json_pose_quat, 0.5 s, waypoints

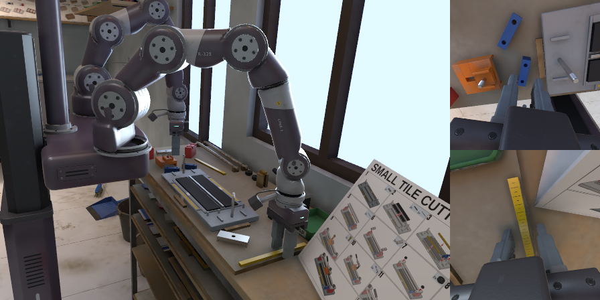R 387 -417 28, 0 0 -100, -2 -100 0, 34. L 341 172 100, 0 0 -100, -35 -94 0, 22. Base. Camera -117 -946 497, 49 82 -30, 86 -50 6
{"right": {"position": [0.387, -0.417, 0.028], "rotation": [0.002, 1.000, -0.009, -0.002], "gripper": 0.034}, "left": {"position": [0.341, 0.172, 0.100], "rotation": [0.002, 0.984, -0.176, -0.001], "gripper": 0.022}, "base": [0.000, 0.000, 0.000]}

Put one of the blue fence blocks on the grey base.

{"right": {"position": [0.387, -0.418, 0.028]}, "left": {"position": [0.329, 0.175, 0.035], "rotation": [0.000, 0.985, -0.172, -0.001]}}
